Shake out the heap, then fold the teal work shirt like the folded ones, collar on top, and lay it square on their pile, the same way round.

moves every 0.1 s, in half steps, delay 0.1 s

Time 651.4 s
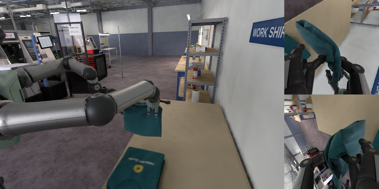C522 R512607470509562578480578440002t500487643i523578645m500508644r477578645e460553351 L463607486567562541546422543002t500514643i523422645m500494642r477423645e369541510

R507520483497502501500 L509520486497502501500
R510524480 L510526482
R510528482 L509528484497500501500
R508530482497500501500 L507530483497500501500
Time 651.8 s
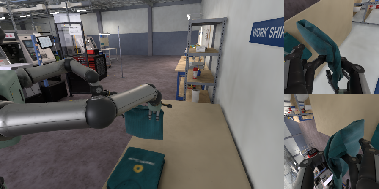C522 R514612467509563577479577439002t500487643i523578645m500508644r477578645e460554350 L466612483566563540547423543002t500514643i523422645m500494643r477423645e372544508

R505530483497502501500 L505530483497502501500
R503528484498502499500 L505530485
R503532484496500501500 L502532486497500501500
R502534486 L500532487496500501500
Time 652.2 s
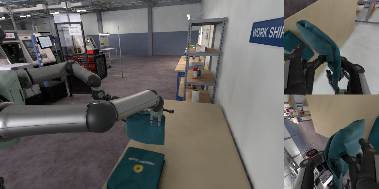C522 R516621463509565575478575438002t500487643i523578645m500508644r477578645e460558350 L468621479566565538549425545002t500514643i523422645m500494643r477423645e375549506

R500534487495498503500 L502534488495500503500
R500534487 L499536489497498503500
R497530489497500503500 L497532489496498501500
R494532486495498503500 L495532484495500503500
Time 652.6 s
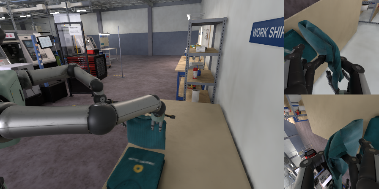C522 R517628460507567574477573436002t500487643i523578645m500508644r477578645e460560351 L469628477564567537549427547002t500514643i523422645m500494643r477423645e377553504

R491526481495498503500 L492526479495498503500
R488522473493498502500 L488522473494498505500
R487516469492498504500 L484516470494498505500
R485514468494498505500 L485514468493498502500
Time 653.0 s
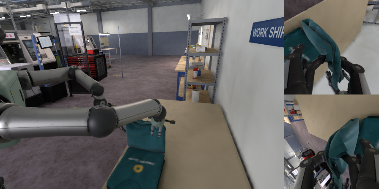C522 R516634455505571571476569432002t500487643i523578645m500508644r477578645e460562350 L468634472562571535551430551002t500514643i523422645m500494643r477423645e379557502

R485514468495498503500 L485514468495498503500e514506483
R485514468493498502500 L485514468494498505500
R485512468492498504500 L485514468492498504500
R485514468494498505500 L484514470492498504500
